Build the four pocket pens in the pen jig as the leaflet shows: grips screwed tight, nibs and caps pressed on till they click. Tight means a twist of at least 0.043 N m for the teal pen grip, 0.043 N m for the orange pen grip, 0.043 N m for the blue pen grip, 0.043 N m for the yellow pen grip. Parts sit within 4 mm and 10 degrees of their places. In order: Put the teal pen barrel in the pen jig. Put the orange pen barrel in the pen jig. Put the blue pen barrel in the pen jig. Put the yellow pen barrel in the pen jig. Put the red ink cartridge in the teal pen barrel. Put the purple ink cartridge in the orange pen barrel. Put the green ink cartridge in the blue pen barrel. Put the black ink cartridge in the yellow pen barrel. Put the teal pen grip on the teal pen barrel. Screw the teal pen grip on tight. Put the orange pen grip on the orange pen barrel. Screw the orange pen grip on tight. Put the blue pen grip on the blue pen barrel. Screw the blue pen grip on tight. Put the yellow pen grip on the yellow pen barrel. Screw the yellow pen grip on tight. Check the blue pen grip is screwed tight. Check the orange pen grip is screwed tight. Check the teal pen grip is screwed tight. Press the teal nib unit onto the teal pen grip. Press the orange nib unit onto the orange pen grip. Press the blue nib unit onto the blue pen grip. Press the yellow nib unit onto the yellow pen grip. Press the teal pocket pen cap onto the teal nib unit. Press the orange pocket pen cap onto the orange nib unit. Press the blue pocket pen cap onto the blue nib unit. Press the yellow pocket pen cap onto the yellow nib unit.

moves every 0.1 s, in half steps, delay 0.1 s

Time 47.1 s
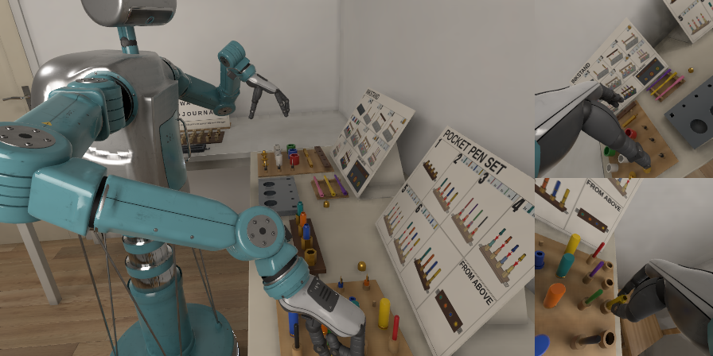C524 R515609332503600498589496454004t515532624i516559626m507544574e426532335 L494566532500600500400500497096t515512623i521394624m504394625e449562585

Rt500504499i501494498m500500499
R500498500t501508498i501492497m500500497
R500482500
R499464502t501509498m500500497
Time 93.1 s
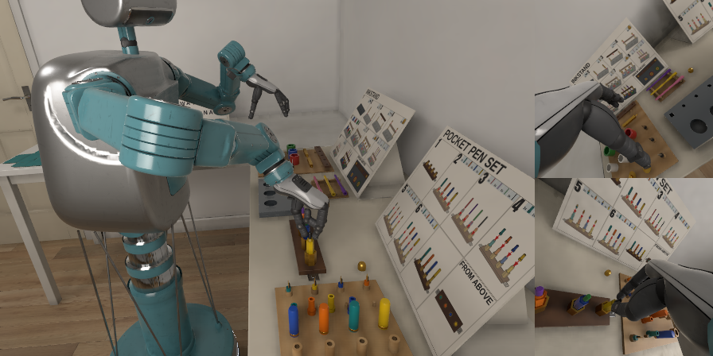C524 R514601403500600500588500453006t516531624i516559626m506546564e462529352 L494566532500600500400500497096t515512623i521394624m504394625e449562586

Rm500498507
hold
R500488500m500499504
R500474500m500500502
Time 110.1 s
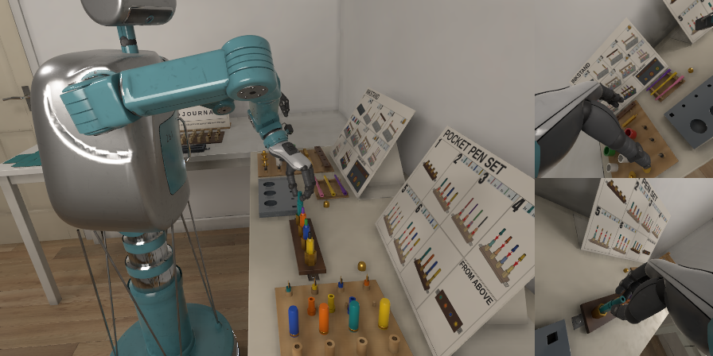C524 R512598445504600494576493436020t515530624i524564625m506564625e488515402 L494566532500600500400500497096t515512623i521394624m504394625e449562586

R498500499503396499500
R498500499502394501500
R497500498502394501500e461508379
R498500496502394501500t500502500i500498500m501498500e450542363
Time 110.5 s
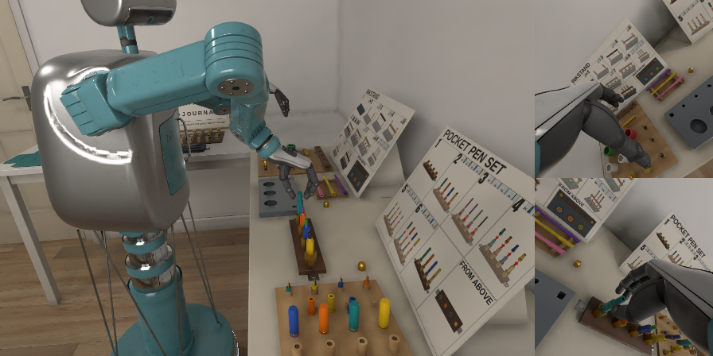C524 R512598445507600499599493510020t515530624i524564625m506564625e482512381 L494566532500600500400500497096t515512623i521394624m504394625e449562586

R503500495503396499500t500504500i500495500m501496500e445542383
R506502494503396499500i500495500m500496500
R504500498503410502500t500504500i500495500m500495500e478466478
R504498498503430502500t500503500i500495500m500495500e498450515 Le500502500
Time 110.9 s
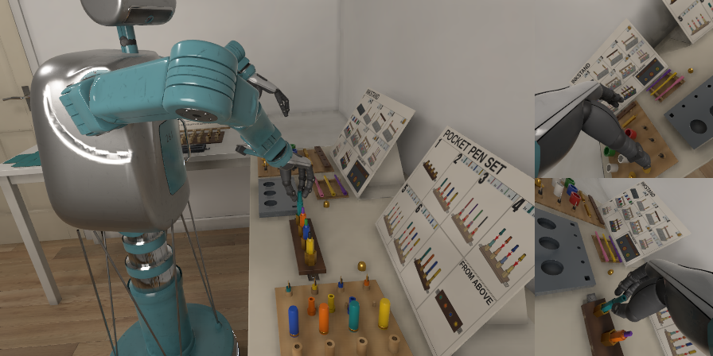C524 R511599444505600504566494575011t515534624i524559625m506560625e473513366 L494566532500600500400500497096t515512623i521394624m504394625e449562586

R507496500503460499500t500503500i500495500m500495500
Rt500503500i500494500m500501500
Rt500499500i500494500m500502500
Rt501503499i499498499m500497499
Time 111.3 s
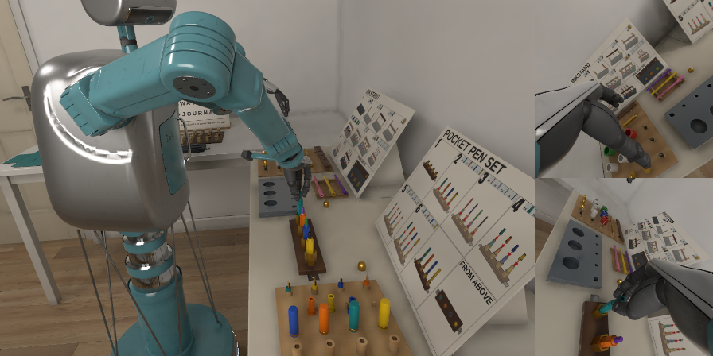C524 R512598444504600506551492585006t515535624i525554626m507558626e474508369 L494566532500600500400500497096t515512623i521394624m504394625e449562586

Rt501507498i498497498m499494498
Rt501505499i499500499m500496499
R500502500500504500500t500506498i500499499
R497502501499526502500t500506498m500497499
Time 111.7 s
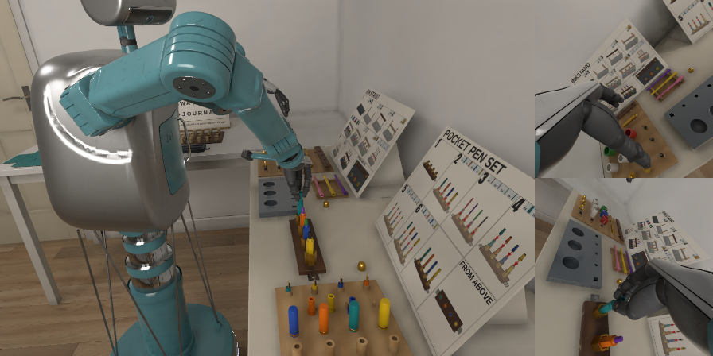C524 R512598445504600506553492585004t515536624i524554625m507556625e474508369 L494566532500600500400500497096t515512623i521394624m504394625e449562586

R497502501499552502500t500507498i499497499
R501500498500580500500m499496498
R502500501499600497500t501507498i499497499m500495498e521564516
R503500502499608497500t501508497m500494497
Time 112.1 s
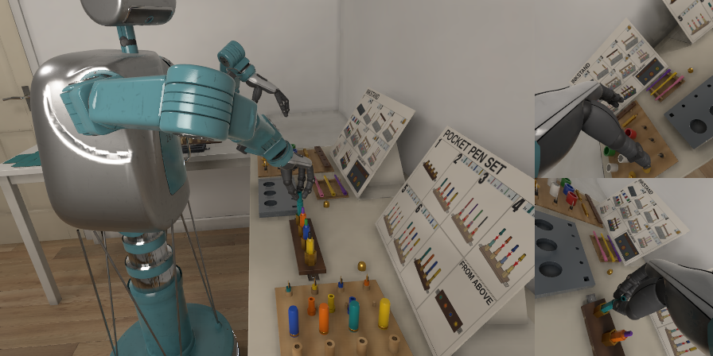C524 R512598444506600503589494545003t515537624i524554625m506557625e474525365 L494566532500600500400500497096t515512623i521394624m504394625e449562586

R502500504501608498500i499496498
R501500503499606497500
R501500503498606499500i499497499e545526607
R500500504497606501500e539502612
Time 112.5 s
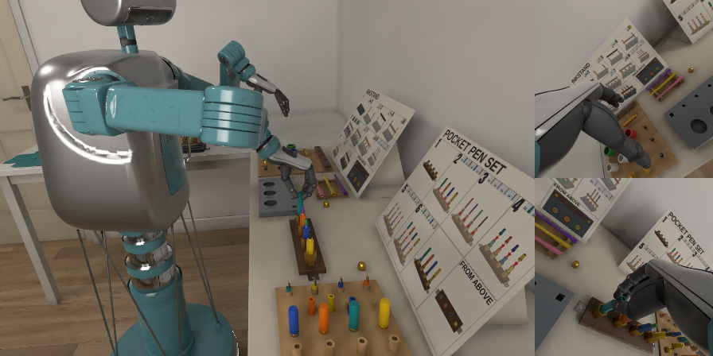C524 R512598445507600498594493468003t515537623i523553625m507556625e484532383 L494566532500600500400500497096t515512623i521394624m504394625e449562586

R500500504497608501500e531474615
R501500503497608498500e520460613
R502498501497606498500e510466598
R504498500497606501500e502478580
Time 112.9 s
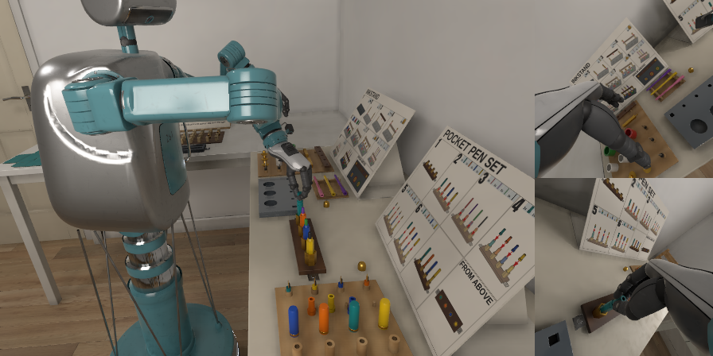C524 R512598445503600493542492410003t515537623i523553625m507556625e489526406 L494566532500600500400500497096t515512623i521394624m504394625e449562586

R504500500499606502500e499492566
R503500499500606500500e498506547
R502500501500606500500
R503500499498606499500
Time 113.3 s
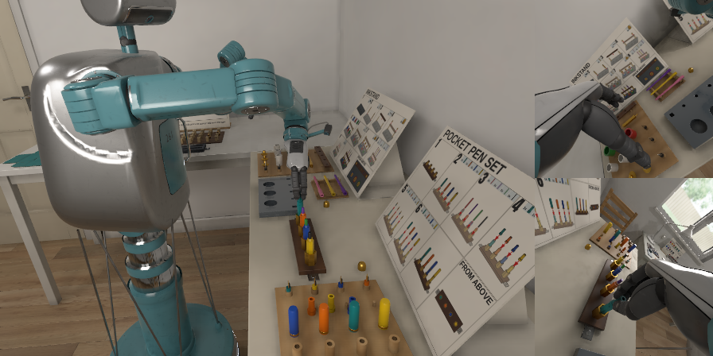C524 R513598445497600493464492407003t515537623i523553625m507556625e489527416 L494566532500600500400500497096t515512623i521394624m504394625e449562586

R503500499498604499500t500508498i500498499
R502500497500604500500
R502500497501606498500
R500500496501606498500
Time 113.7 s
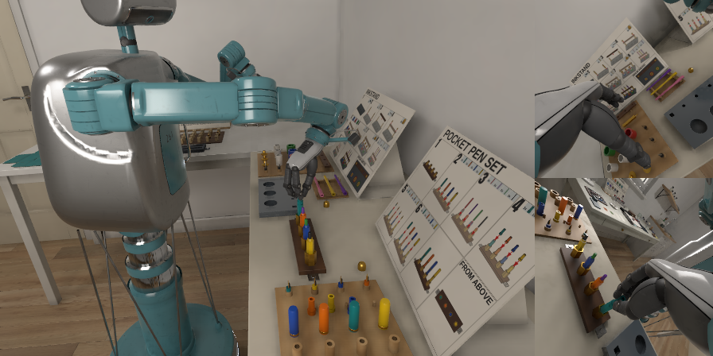C524 R513598445493600497408492461003t515537624i524553625m507556625e489534414 L494566532500600500400500497096t515512623i521394624m504394625e449562586

R500500496500606500500
R499500497500604500500t500509497i499497499m499493497
R499502497500604500500
R499500497500606500500
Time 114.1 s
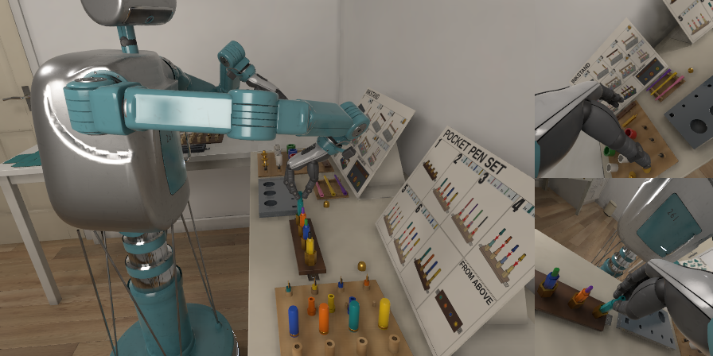C524 R513599444493600502408492538003t515537624i524553625m506556625e487536396 L494566532500600500400500497096t515512623i521394624m504394625e449562586

R498500496500606500500
R497500498501606498500
R497500498501606498500t500506498i499498499m500495498
R497500498501602498500t500502500i500499500m500498500
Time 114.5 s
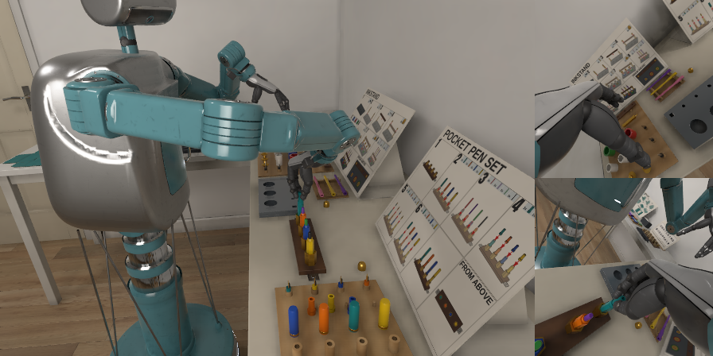C524 R512598444497600506463493593002t514537624i524554625m506556625e478534372 L494566532500600500400500497096t515512623i521394624m504394625e449562586

R498502499501598498500t500499500i500501500m500501500
R497502501501584498500t500499500i500501500m500501500e469446457
R496500502501566498500t500498500i500502500m500502500
R496500502503542499500t500498500i500503500m500502500
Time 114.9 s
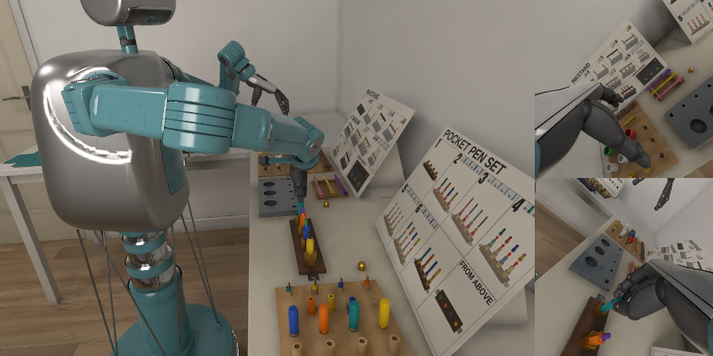C524 R512599444502600506525494597006t514535624i524555625m506558626e472523363 L494566532500600500400500497096t515512623i521394624m504394625e449562586

R497500501503518499500t501494500i500507500m500505499
R498500499500490500500i500508500
R500500500500460500500t501497500i500506500m500504500
R503502499500436500500
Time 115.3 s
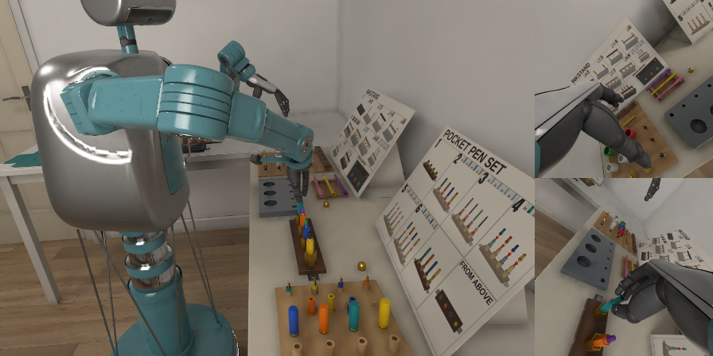C524 R512599444502600507520493598018t515530624i524563625m506563625e472525362 L494566532500600500400500497096t515512623i521394624m504394625e449562586

R503500499500416500500
R502498501500404500500
R501500503502398501500
R502500504500394500500
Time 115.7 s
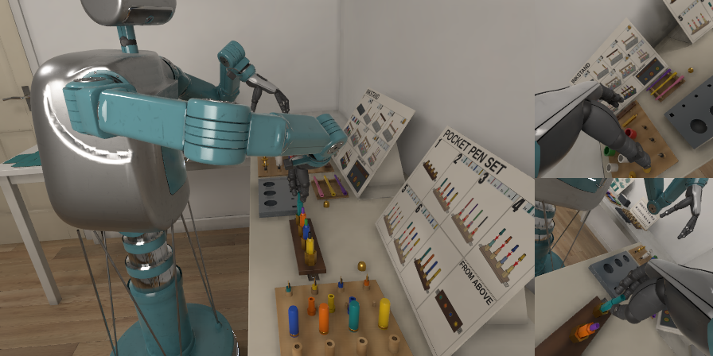C524 R512598444496600507454492588019t515530624i524564625m506564625e479535374 L494566532500600500400500497096t515512623i521394624m504394625e449562586

R503500502498392499500
R503500502498392499500
R501500503498392499500
R501502503497394498500
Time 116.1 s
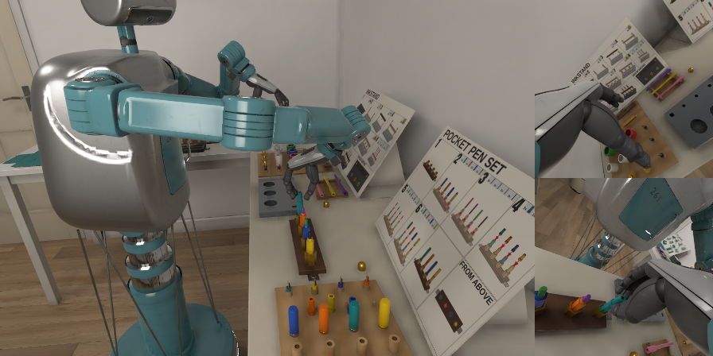C524 R512598445492600504404491528019t515530624i524564625m506564625e488537398 L494566532500600500400500497096t515512623i521394624m504394625e449562586

R503500502497394498500
R503500502497392498500
R501500503498392496500e501474558
R502500501498392496500
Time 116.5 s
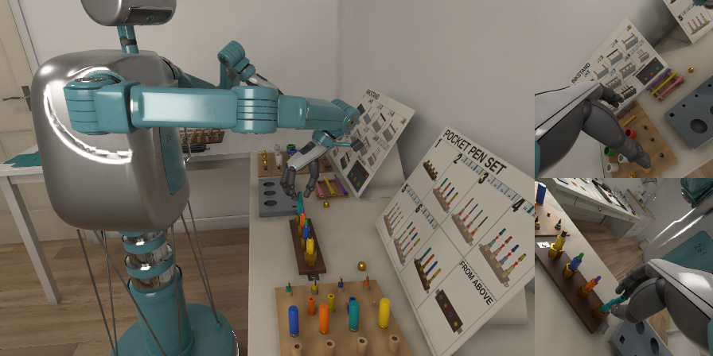C524 R512599445492600498413492451019t515530624i524564625m506564625e489534415 L494566532500600500400500497096t515512623i521394624m504394625e449562586

R502498501498392496500
R500498500498394499500
R499500502498394499500
R497500501500394500500
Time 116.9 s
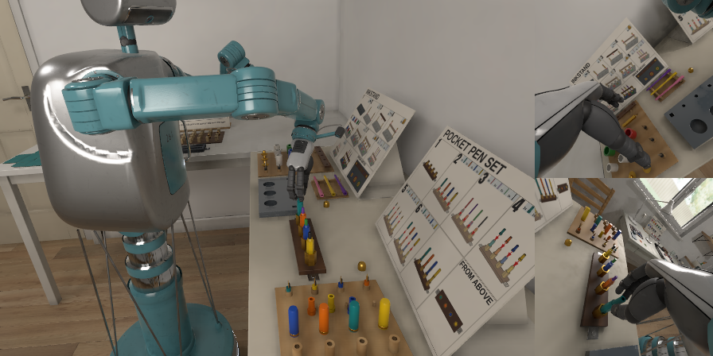C524 R513599445498600492475492403019t515530624i524564625m506564625e489527416 L494566532500600500400500497096t515512623i521394624m504394625e449562586

R497500501500396500500e499450474
R498500499500396500500
R497500498500394500500
R497500498502394501500e495480433
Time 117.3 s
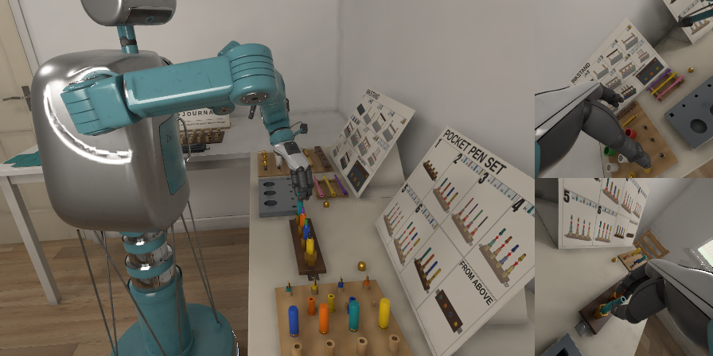C524 R513599445504600493552492415019t515530624i524564625m506564625e488517408 L494566532500600500400500497096t515512623i521394624m504394625e449562586

R497500498502396501500
R498500499502396501500
R498498499500396500500
R497500498500394500500e468490391
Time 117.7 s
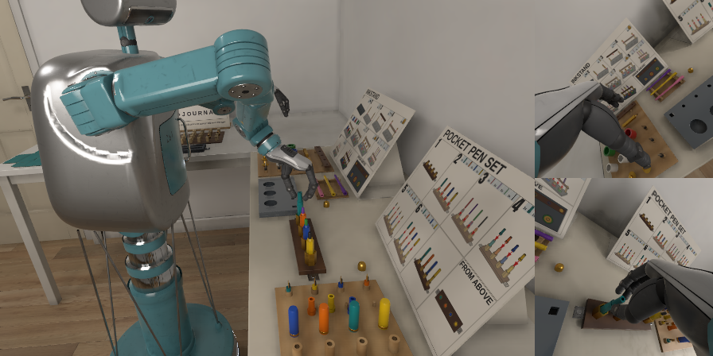C524 R512599445507600498597492477019t515530624i524564625m506564625e485512391 L494566532500600500400500497096t515512623i521394624m504394625e449562586

R498500496502394501500e456526368
R500500496502394501500t500504500i500496500m500496500e445548367
R503500495502394501500m500495500e448524406
R505500496502402501500i500495500m500495500
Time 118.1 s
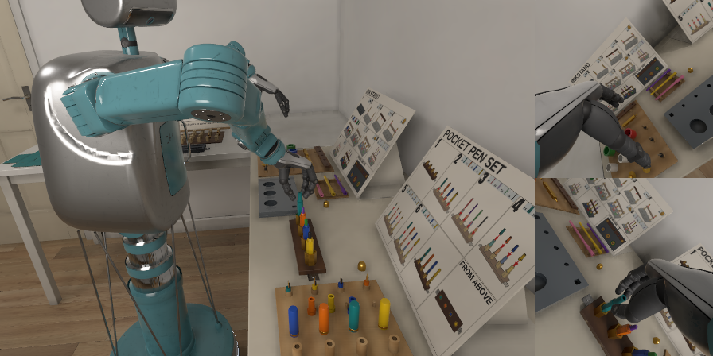C524 R511599444506600503584494555013t515533624i524561625m506561625e475517367 L494566532500600500400500497096t515512623i521394624m504394625e449562586

R504500498503418502500t500503500i500495500m500495500e489456498
R505500499504442500500t500503500i500495500m500495500
R507498500503472499500i500495500m501500500e506470522
Rt500499500i500495500m500502500
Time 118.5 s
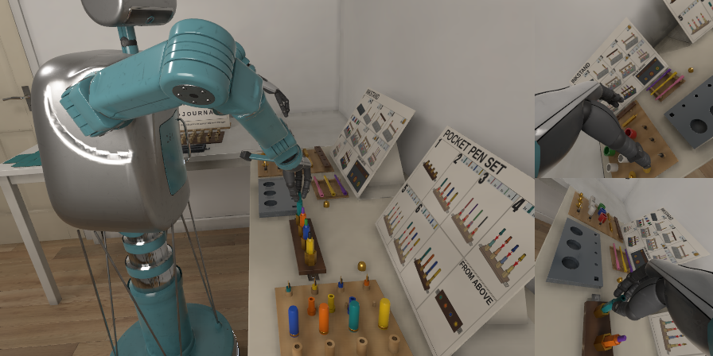C524 R512599444504600507552492585006t515535624i524556626m506557626e474508369 L494566532500600500400500497096t515512623i521394624m504394625e449562586

R500500500500500500500t500501499i499499499m500498499
Rt501506498i499498498m500495498
R503500499i499499499
Rt500504500m500498500
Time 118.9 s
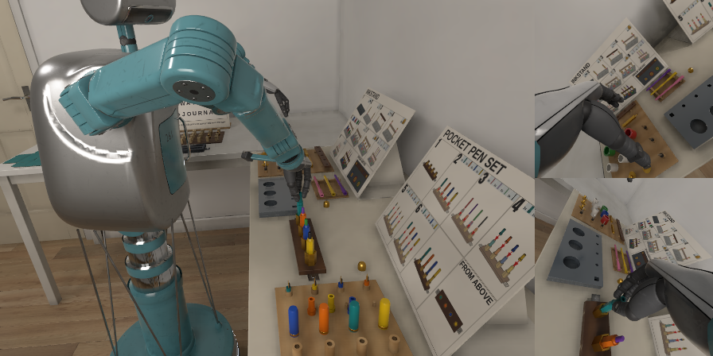C524 R512599444504600507552492585005t516536624i524555625m507556625e474508369 L494566532500600500400500497096t515512623i521394624m504394625e448562586

Rt500504499m499497499
Rt500506499i499497499
R499500502500510500500t500508498m500496498
R496502502500534500500t500508497m500495498
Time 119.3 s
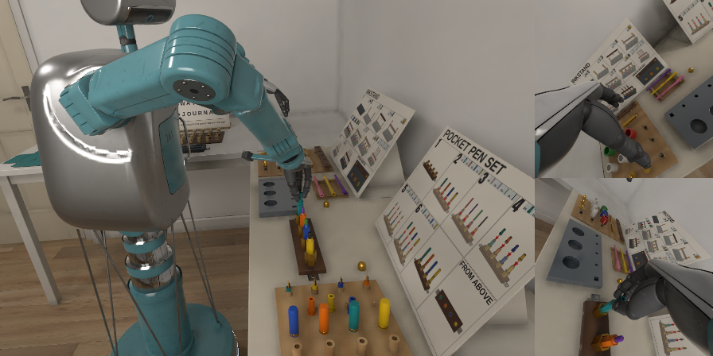C524 R512599445504600506554493584004t516537624i523555625m506556625e473510367 L494566532500600500400500497096t515512623i521394624m504394625e448562586

R497502501499562502500t500508497i499495498e490582462
R501500498500586500500t500509497m499494498
R502500501499602497500t501510497i499495498m499493497e528554532
R501500503499608497500t501511497m500492497
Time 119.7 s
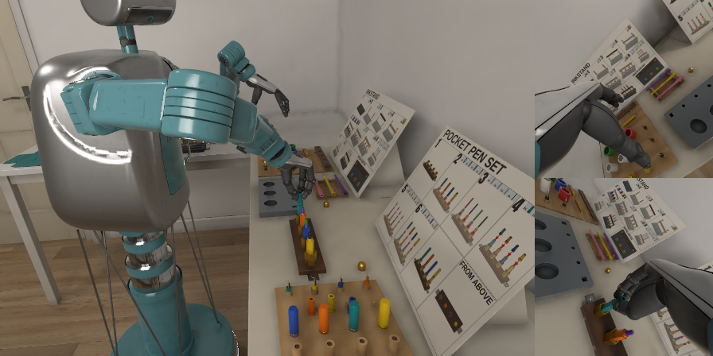C524 R512599444506600503592493540003t515537624i523554625m506556625e475526366 L494566532500600500400500497096t515512623i521394624m504394625e449562586

R502500504501608498500
R502500504500608500500m500493497
R501502503498606499500e543528610
R500502504496606500500e537498616
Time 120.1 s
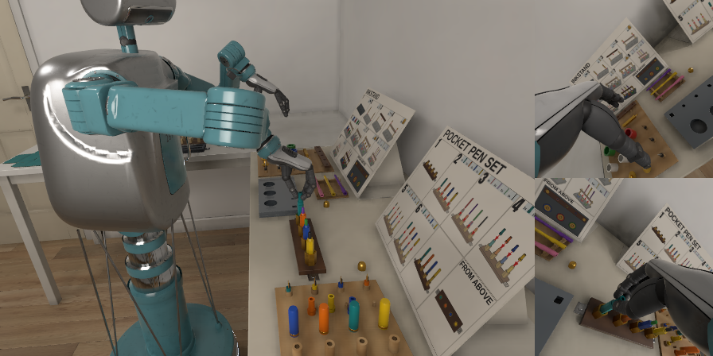C524 R512599445507600498592493462003t515537624i523554625m507556626e485533385 L494566532500600500400500497096t515512623i521394624m504394625e449562586

R501502503497608501500e528466615
R502500501498608499500e518452609
R502500501498606499500e508462595
R502500501497606501500e502486577
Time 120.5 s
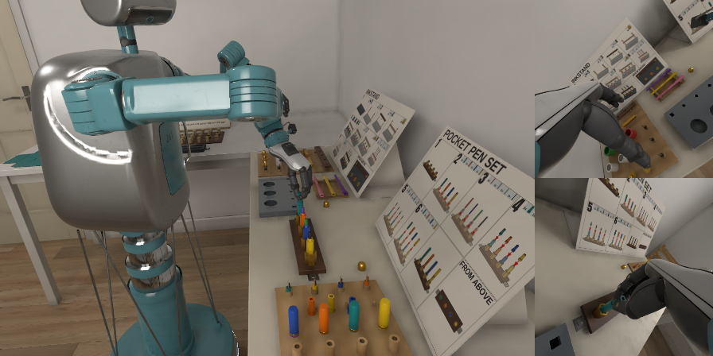C524 R512599445503600493537493407003t515537624i523554625m506556626e489525407 L494566532500600500400500497096t515512623i521394624m504394625e449562586

R503500499497606501500e498502559
R503500499498606499500
R503502499500606500500e497520529
R503502499500606500500
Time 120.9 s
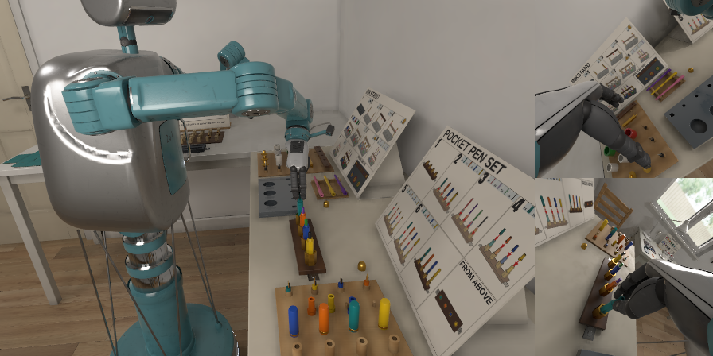C524 R512599445496600493459492409003t515537624i523554625m506556626e489528417 L494566532500600500400500497096t515512623i521394624m504394625e449562586

R503500499500604500500e499522506
R502500497500604500500
R502502497500606500500
R500502496500606500500t500511496i499496499m499492496
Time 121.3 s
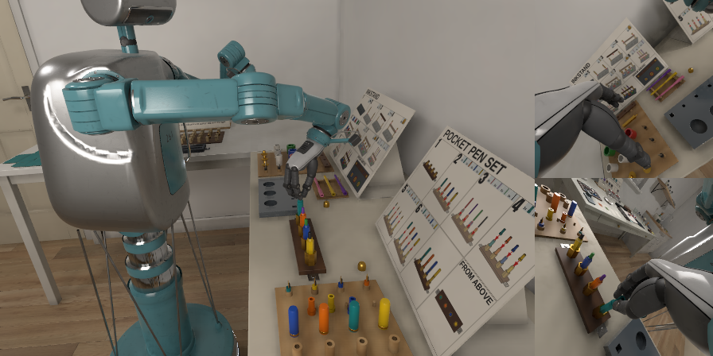C524 R513599445492600497406492466002t515537624i523554625m506556626e489533415 L494566532500600500400500497096t515512623i521394624m504394625e449562586

R500502496498604499500
R499500497498604499500
R499500497500606500500
R498502496501606498500
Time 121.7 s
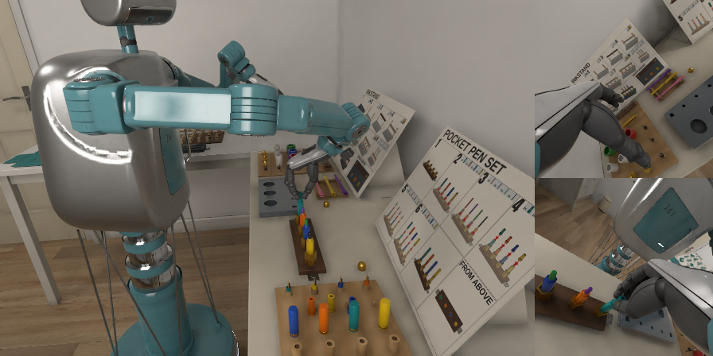C524 R513599444493600502410492543002t515538624i524554625m506555625e487533395 L494566532500600500400500497096t515512623i521394624m504394625e449562586

R498502496501606498500
R497500498501606498500
R497500498501606498500t500506498i500497499m500495498
R497502498501606498500t500501500i500499500m500499500
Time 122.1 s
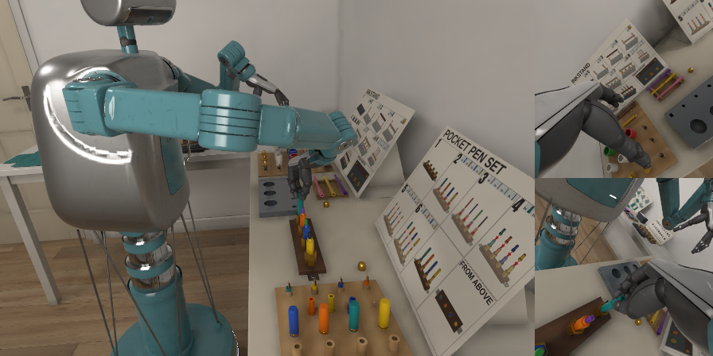C524 R513599444497600506469494595002t515538624i524554625m506555625e478530371 L494566532500600500400500497096t515512623i521394624m504394625e449562586

R497502501501600498500t500499500i500501500m500501500
R496502502501582498500t500499500i499502500m500501500
R496500502503558499500t500498500i500503500m500502500e495418509
R497500501503528499500t500498500i500503500m500502500
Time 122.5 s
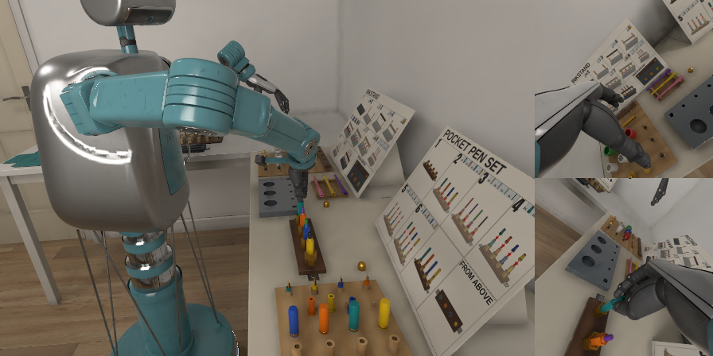C524 R512599444502600507529493595007t514535624i524556625m506557626e474516366 L494566532500600500400500497096t515512623i521394624m504394625e449562586

R498500499501498498500t501492500i500509500m500509499
R500502500500466500500t501492500i500509500
R503504499499438502500t501495500
R502504497500414500500
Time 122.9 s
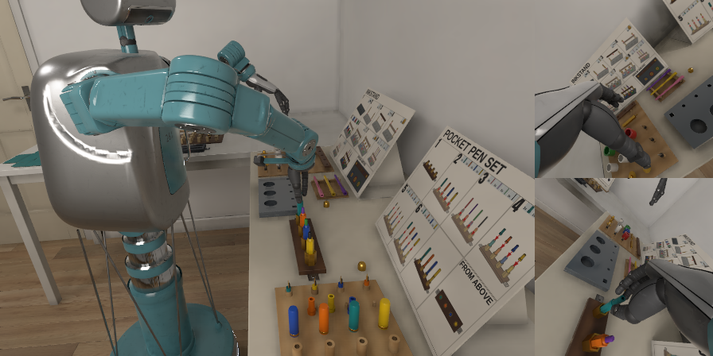C524 R512599444500600507509493599023t515528624i524565625m506566625e474524365 L494566532500600500400500497096t515512623i521394624m504394625e449562586

R502502501502398501500
R502502504502394501500m501500500
R502502504500394500500
R501504503500392500500
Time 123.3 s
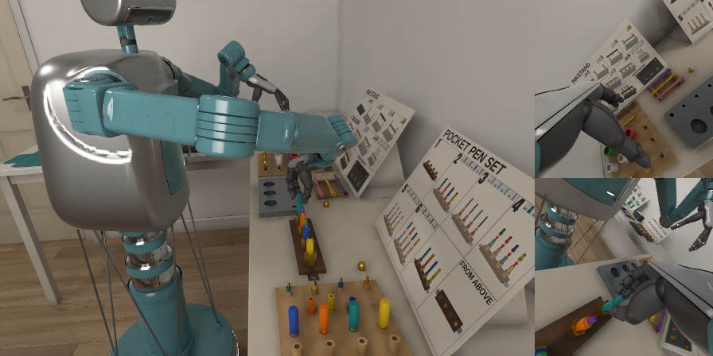C524 R513600444495600506437492577023t515528624i524566625m507566625e483534380 L494566532500600500400500497096t515512623i521394624m504394625e449562586

R502504504498392499500
R502504504498392499500
R501502503497392498500
R501502503497394498500
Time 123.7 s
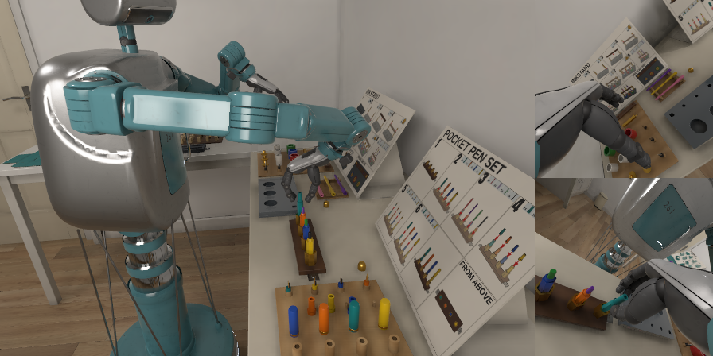C524 R512601445491600502401491508023t515528624i524566625m507566625e488536405 L494566532500600500400500497096t515512623i521394624m504394625e449562586

R503502502497394498500
R503502502498392496500
R501502503498392496500e501470535
R501502503499392497500
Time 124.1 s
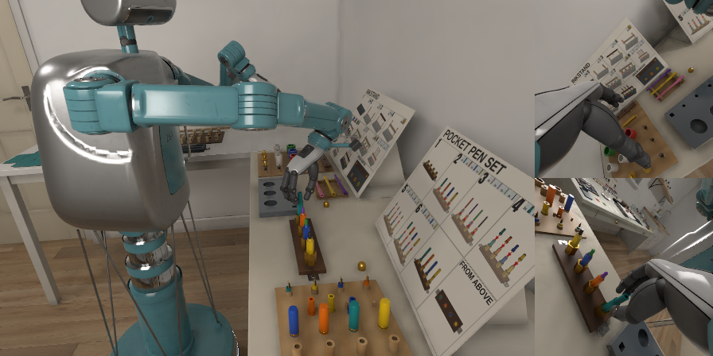C524 R512601445493600495425492435023t515528624i524566625m507566625e489533417 L494566532500600500400500497096t515512623i521394624m504394625e449562586

R499502502498394499500
R500502500498394499500
R498504499500394500500
R497504501500394500500
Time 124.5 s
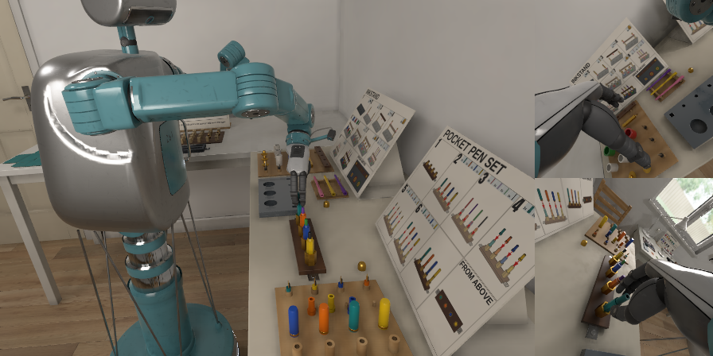C524 R513602445499600492495492400023t515528624i524566625m507566625e489525416 L494566532500600500400500497096t515512623i521394624m504394625e449562586

R497504501500396500500
R497502498502396501500
R497502498502396501500e497488429
R497502498500396500500e494502414
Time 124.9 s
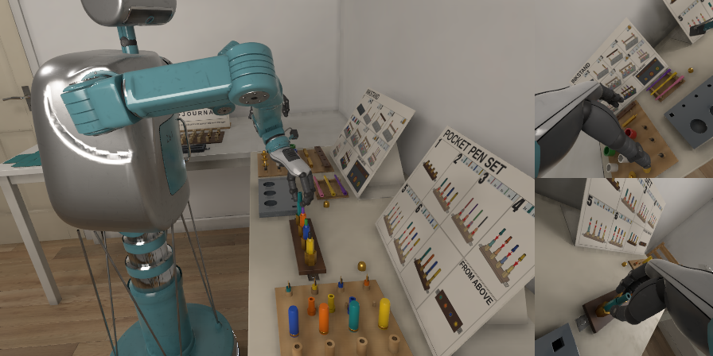C524 R512602445505600494568492427023t515528624i524566625m507566625e488519405 L494566532500600500400500497096t515512623i521394624m504394625e449562586

R498504499500394500500
R498504499502394501500
R498504499502394501500e469492390
R499502497502394501500e455530370
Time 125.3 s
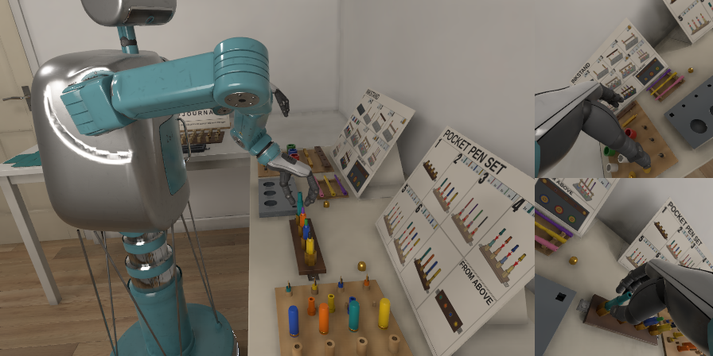C524 R512603445507600499600493498023t515528624i524566625m507566625e484517385 L494566532500600500400500497096t515512623i521394624m504394625e449562586

R500502496502396501500t500503500i500496500m500496500e443550370
R501502494502398501500t500504500i500495500e445534399
R503502495502404501500i500495500m500496500e462496441
R505500499504418500500t500503500i500495500m500495500e486470485
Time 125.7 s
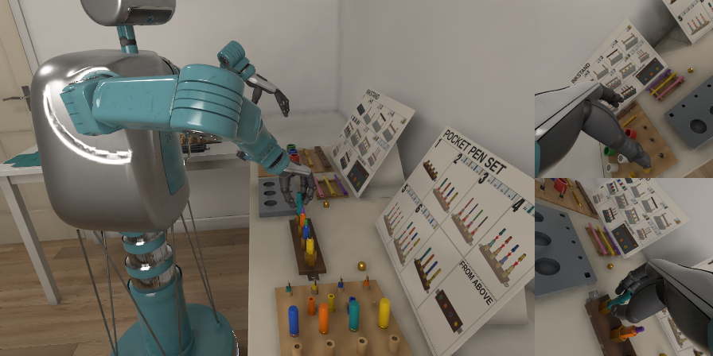C524 R511604444505600503573494568016t515531624i524562625m507563625e474522365 L494566532500600500400500497096t515512623i521394624m504394625e449562586

R505498499504440500500t500503500i500495500m499500500e502452513
R505496499503470499500t500503500i500495500
Rt500503500i500494500m500502500
R503500499500498500500t500504500i499500500
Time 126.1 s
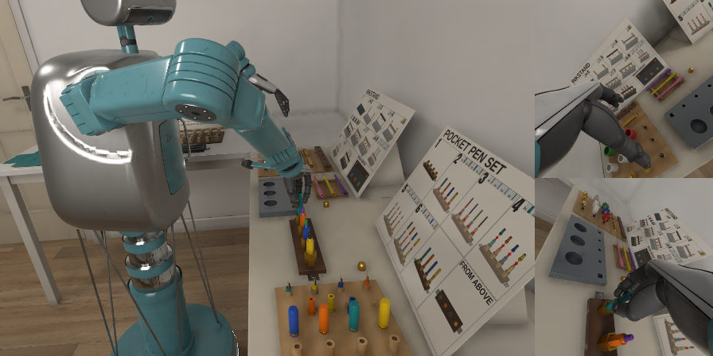C524 R512603444504600507552492585011t516534624i524556626m506563625e474515367 L494566532500600500400500497096t515512623i521394624m504394625e449562586

Rt500501500i499498499m500499500
Rt500504498i499497498m500497499
Ri499495498
R499502502499508502500t500506498m500497499
